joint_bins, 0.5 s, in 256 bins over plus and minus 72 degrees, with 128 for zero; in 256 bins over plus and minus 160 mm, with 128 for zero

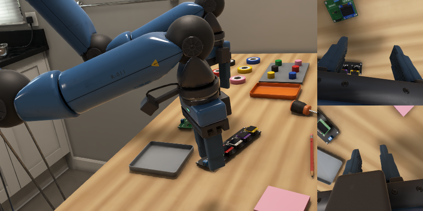R joints -17 33 73 5 -102 -16, 614 -37 93, 5 10 -99, 55 -83 -5, 35. L joints 11 26 87 2 -114 -43, 565 306 95, -2 -3 -100, 54 84 -4, 76. Torso joints 728. Camera 734 -580 433, -33 86 -38, 94 30 -14

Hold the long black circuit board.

115 130 120 131 140 105 95 123 132 120 130 130 99 184 128
